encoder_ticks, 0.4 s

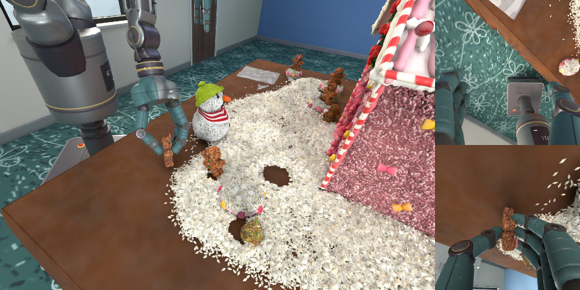R joints -8 45 -53 127 7 -8 -52, 478 -611 838, 12 -42 -90, 96 29 -1, 23, tips 0 -26 231, 37 22 234, 0 26 234, -37 21 233. L joints -18 33 -26 91 -8 58 90, 716 266 1083, 0 0 -100, 0 -100 0, 202, tips 0 120 232, 37 -117 234, 0 -117 234, -37 -117 234. Torso joints 109. Camera 528 -1197 1307, 17 76 -62, 98 -17 6
1952,2557,1440,3487,2133,1962,1460,23,0,-26,231,37,22,234,0,26,234,-37,21,233,1846,2421,1756,3082,1960,2703,3073,202,0,120,232,37,-117,234,0,-117,234,-37,-117,234,109

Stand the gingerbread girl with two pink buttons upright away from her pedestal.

1964,2551,1450,3484,2128,1964,1459,8,0,-22,230,37,21,233,0,20,233,-37,21,233,1846,2422,1757,3081,1961,2704,3072,202,0,120,232,37,-117,234,0,-117,234,-37,-117,234,109
